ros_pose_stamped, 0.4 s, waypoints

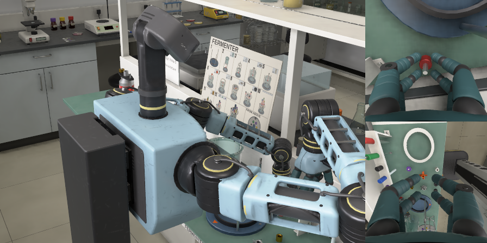R 360 -224 309, 0 0 -100, -100 4 0, 19, tips 19 -17 131, 19 18 131, -19 17 131, -19 -17 131. L 573 67 27, 7 -4 -100, 28 96 -2, 16, tips 19 16 131, 19 -16 131, -19 -16 131, -19 17 131. Base. Camera -393 -854 925, 48 78 -41, 85 -53 0
right_pose: {position: {x: 0.3598, y: -0.2239, z: 0.3094}, orientation: {x: -0.694, y: 0.720, z: -0.002, w: 0.001}}
right_gripper: {position: 0.0187}
right_thumb: {thumb_x: 0.0187, thumb_y: -0.0173, thumb_z: 0.1315}
right_index: {index_x: 0.0186, index_y: 0.0175, index_z: 0.1311}
right_middle: {middle_x: -0.0186, middle_y: 0.0175, middle_z: 0.1313}
right_ring: {ring_x: -0.0186, ring_y: -0.0172, ring_z: 0.1313}
left_pose: {position: {x: 0.5735, y: 0.0674, z: 0.0271}, orientation: {x: 0.140, y: 0.989, z: -0.016, w: 0.038}}
left_gripper: {position: 0.0161}
left_thumb: {thumb_x: 0.0185, thumb_y: 0.0161, thumb_z: 0.1314}
left_index: {index_x: 0.0186, index_y: -0.0162, index_z: 0.1312}
left_middle: {middle_x: -0.0186, middle_y: -0.0162, middle_z: 0.1312}
left_ring: {ring_x: -0.0186, ring_y: 0.0166, ring_z: 0.1309}
base: {forward: 0.0000, left: 0.0000, turn_left: 0.000}

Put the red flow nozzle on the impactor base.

right_pose: {position: {x: 0.3597, y: -0.2237, z: 0.3095}, orientation: {x: -0.694, y: 0.720, z: -0.002, w: 0.001}}
right_index: {index_x: 0.0186, index_y: 0.0172, index_z: 0.1310}
right_middle: {middle_x: -0.0186, middle_y: 0.0176, middle_z: 0.1313}
right_ring: {ring_x: -0.0186, ring_y: -0.0174, ring_z: 0.1315}
left_pose: {position: {x: 0.5749, y: 0.0665, z: 0.0183}, orientation: {x: 0.140, y: 0.989, z: -0.015, w: 0.041}}
left_gripper: {position: 0.0166}
left_thumb: {thumb_x: 0.0185, thumb_y: 0.0163, thumb_z: 0.1314}
left_index: {index_x: 0.0186, index_y: -0.0160, index_z: 0.1311}
left_middle: {middle_x: -0.0186, middle_y: -0.0161, middle_z: 0.1311}
left_ring: {ring_x: -0.0186, ring_y: 0.0169, ring_z: 0.1310}
base: {forward: 0.0000, left: 0.0001, turn_left: 0.000}
